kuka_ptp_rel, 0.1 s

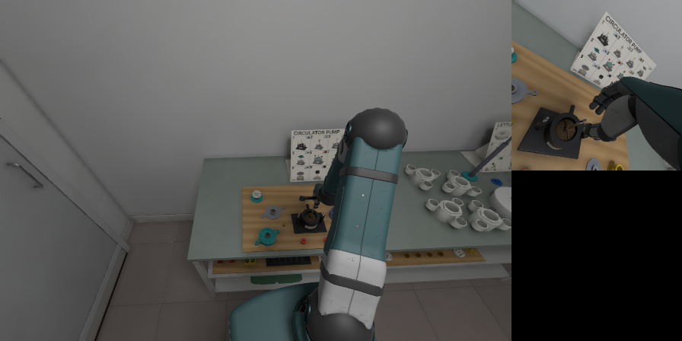R joints 26 43 124 -23 0, 506 -201 951, 0 0 -100, 90 -44 0, 28, tips 15 25 124, 24 68 125, 6 68 125. Torso joints 787. Camera 18 158 1739, 67 -12 -73, -18 -98 0

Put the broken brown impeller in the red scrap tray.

PTP_REL {A1 -0.01, A2 1.64, A3 -0.59, A4 -1.06, A5 0.00}
GRIP(27.6)
